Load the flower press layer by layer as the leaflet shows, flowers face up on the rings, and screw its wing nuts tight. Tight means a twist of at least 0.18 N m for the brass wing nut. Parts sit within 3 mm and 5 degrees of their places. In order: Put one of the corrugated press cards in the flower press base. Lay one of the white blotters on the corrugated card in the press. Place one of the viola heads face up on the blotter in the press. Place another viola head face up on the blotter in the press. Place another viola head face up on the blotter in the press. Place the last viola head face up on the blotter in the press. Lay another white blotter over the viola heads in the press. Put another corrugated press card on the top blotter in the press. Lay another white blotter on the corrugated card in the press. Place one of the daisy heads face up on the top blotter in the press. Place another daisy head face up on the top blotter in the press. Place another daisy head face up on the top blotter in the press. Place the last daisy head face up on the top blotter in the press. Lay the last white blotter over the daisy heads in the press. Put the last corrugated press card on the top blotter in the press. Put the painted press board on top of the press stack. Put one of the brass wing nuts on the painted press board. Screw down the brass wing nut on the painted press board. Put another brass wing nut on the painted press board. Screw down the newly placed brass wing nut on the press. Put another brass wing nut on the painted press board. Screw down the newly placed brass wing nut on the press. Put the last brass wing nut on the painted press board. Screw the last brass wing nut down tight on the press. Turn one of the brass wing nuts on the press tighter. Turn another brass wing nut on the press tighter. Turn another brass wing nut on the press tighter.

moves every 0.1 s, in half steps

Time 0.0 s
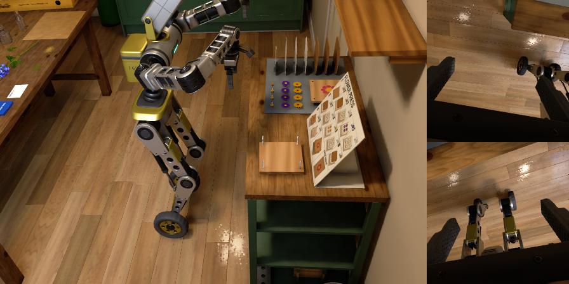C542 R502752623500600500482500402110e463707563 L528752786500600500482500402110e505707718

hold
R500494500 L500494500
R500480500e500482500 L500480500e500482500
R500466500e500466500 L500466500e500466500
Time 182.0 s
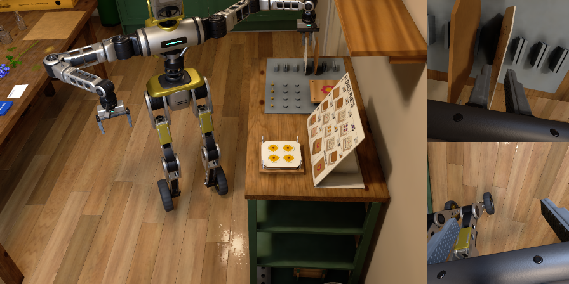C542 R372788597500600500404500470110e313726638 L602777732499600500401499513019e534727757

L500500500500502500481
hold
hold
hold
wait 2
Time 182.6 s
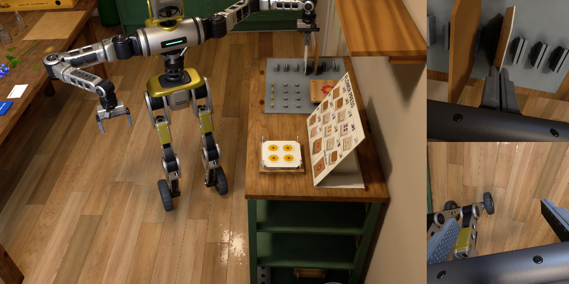C542 R372788597500600500404500470110e313726638 L602777732500600500401500514000e534727757

L500468500
L500438494
L495430469500500500500
L491440440e514470486
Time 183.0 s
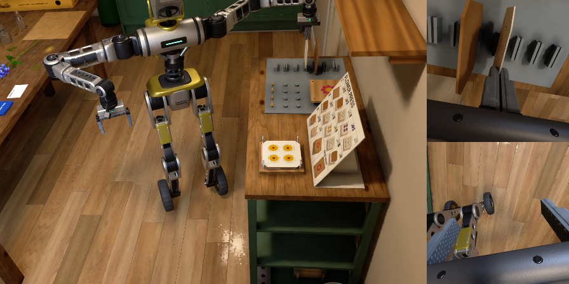C542 R372788597500600500404500470110e313726638 L601767729500600500401500514000e536724756

L489462414
L486484399
L484496392
L484496392
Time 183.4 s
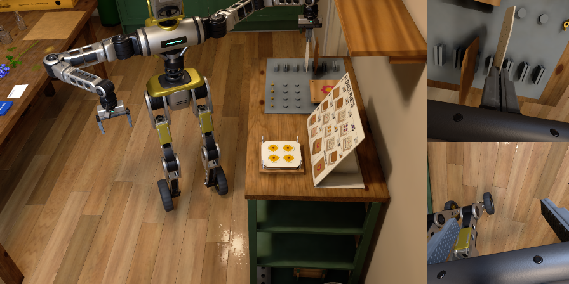C542 R372788597500600500404500470110e313726638 L599762709500600500401500514000e542721750

L483496394
L481496392
L478496393
L474496394
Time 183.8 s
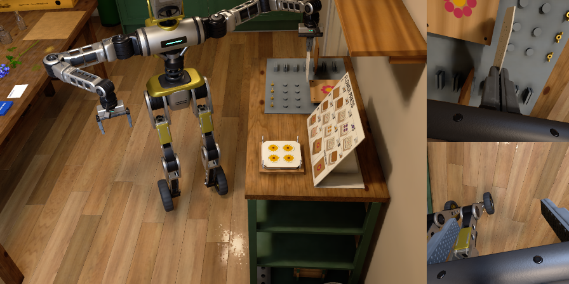C542 R372788597500600500404500470110e313726638 L595761685500600500401500514000e550721740

L469496398498500496500
L463496398498500490500
L458496401497500485500
L452498405497498482500
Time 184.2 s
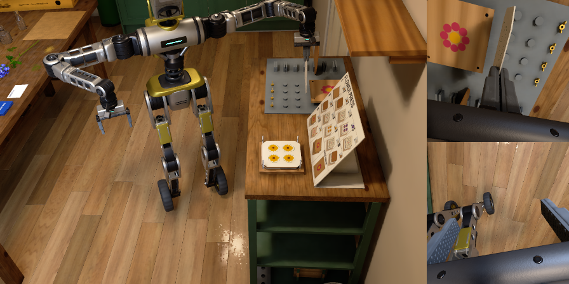C542 R372788597500600500404500470110e313726638 L587760663507600500401507514000e556722728

L447498408497498479500
L446500409497500476500
L444504411496500473500
L442506411495500472500
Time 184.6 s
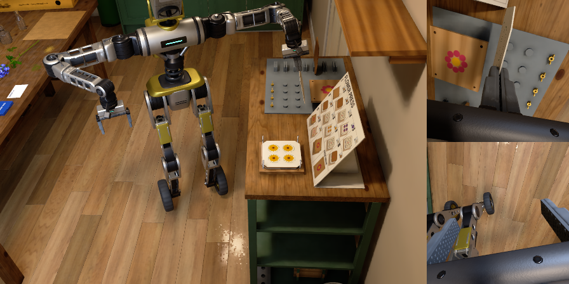C542 R372788597500600500404500470110e313726638 L575760643524597498404525512000e561724715

Re500502500 L440508413495500472500e511510413
L442510414496500471500
L443510412496500471500
L443516412496498471500
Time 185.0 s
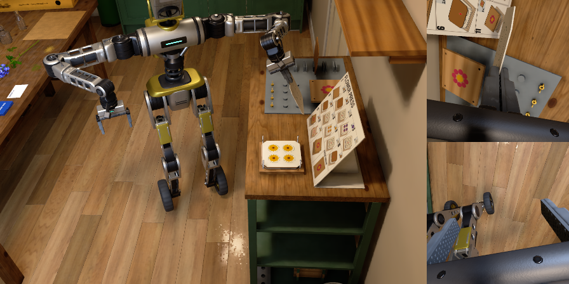C542 R372788598500600500404500470110e313726638 L564762627543590495410543511000e562727693

L446516412496498471500
L446518412496500471500e471498389
L446520412496500471500e459478387
Re500500500 L447520411495500469500e447466389
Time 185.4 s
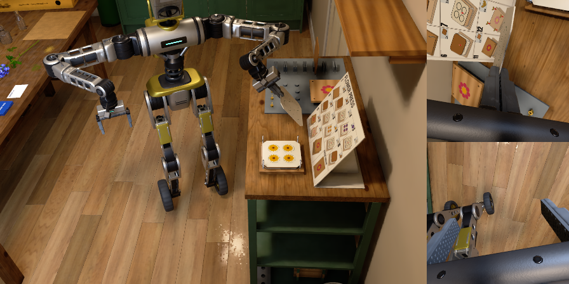C542 R372788597500600500404500470110e313726638 L551766605564577494424564509000e556727668

L449524412495500469500e436466393
Re500500500 L452524412496500471500e422468394
L453524410496500471500e411484401
L454524409496500471500e402506409
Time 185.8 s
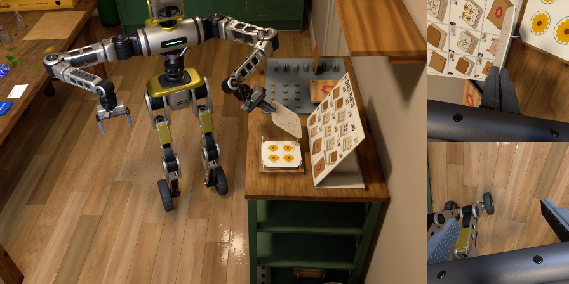C542 R372788597500600500404500470110e313726638 L541771585580559492441581506000e540721645

L454532409496500471500
L457534411495500472500
L469538432497500479500
L479538453499502486500
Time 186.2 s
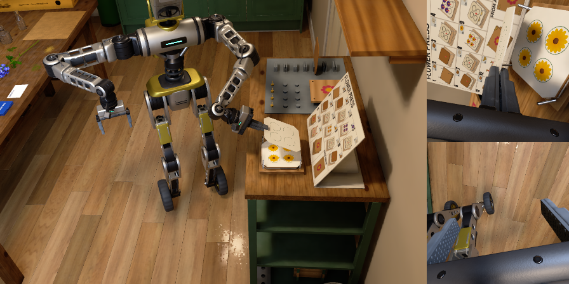C542 R372788597500600500404500470110e313726638 L532778567591541492459591503000e517729630

L490526478501502493500
hold
hold
hold
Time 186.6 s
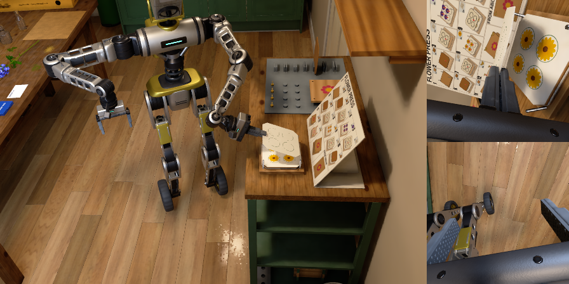C542 R372788597500600500405500470110e313726638 L531781564592538491462592504000e512733628

hold
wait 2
L503502500
hold
hold
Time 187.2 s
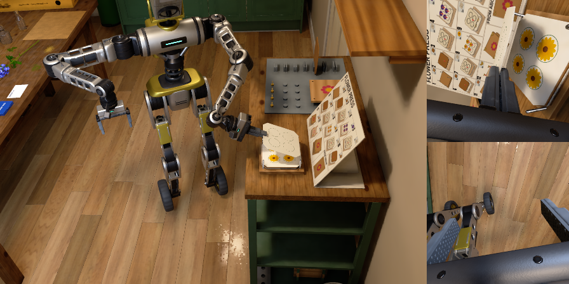C542 R372788597500600500404500470110e313726638 L531781564592539491462592504000e512733628

hold
L500522500
L502542501
L504544501500500497500
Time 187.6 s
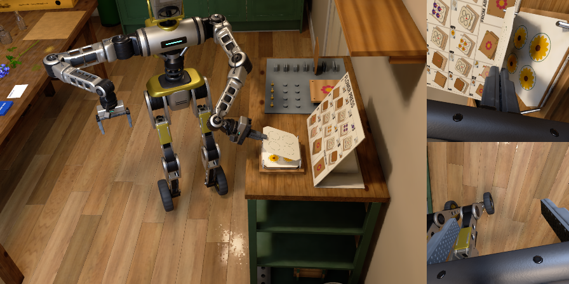C542 R372788597500600500404500470110e313726638 L532787564592538491462592504000e511736628

L507534498
L506528500
L506520500
hold
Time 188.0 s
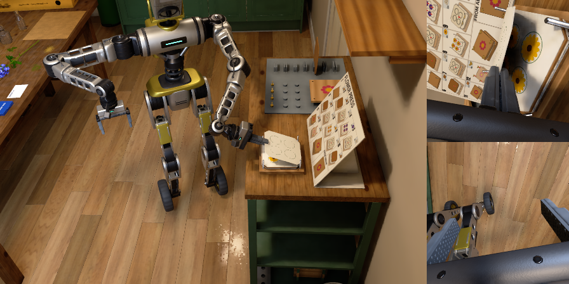C542 R372788597500600500404500470110e313726638 L533792564592537491463593504000e509740629

hold
L500500500
hold
L500502500500500500540
L500502500500500500540
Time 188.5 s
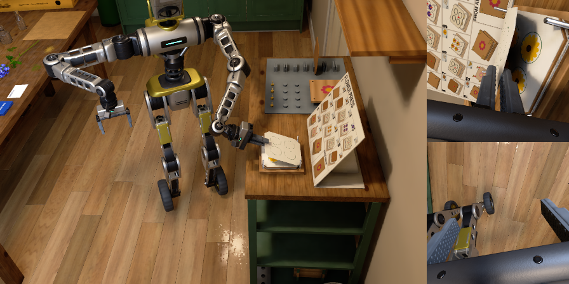C542 R372788597500600500404500470110e313726638 L533792564592538491463593504024e509741629

L500500500500500500540
L500500500500500500540
L500500500500500500540
L500500500500500500522
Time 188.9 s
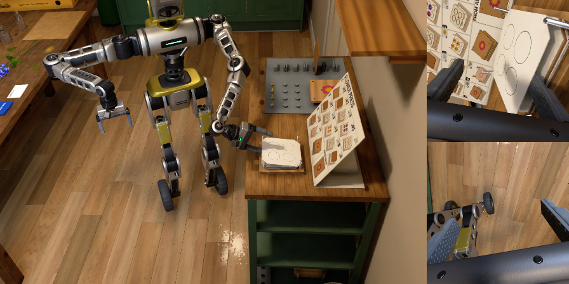C542 R372788597500600500404500470110e313726638 L533792564592537491463593504099e509741629

hold
hold
hold
hold
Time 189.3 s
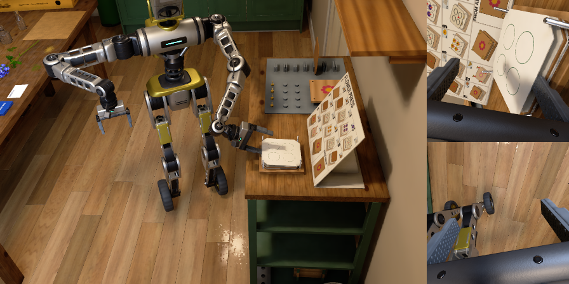C542 R372788597500600500404500470110e313726638 L533792564592538491463593504099e509741629

hold
hold
hold
L492500501
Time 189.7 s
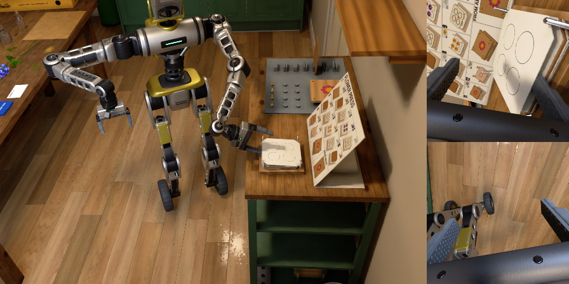C542 R372788597500600500404500470110e313726638 L533792564592537491463593504099e509741629

L482498503
L477498502
L480498502
L489500501
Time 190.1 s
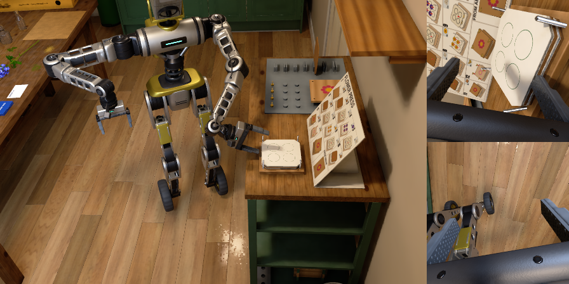C542 R372788597500600500404500470110e313726638 L529792565592537491463593504099e507741628

hold
hold
L498468506500500503460e518468500
L498440514500500506460
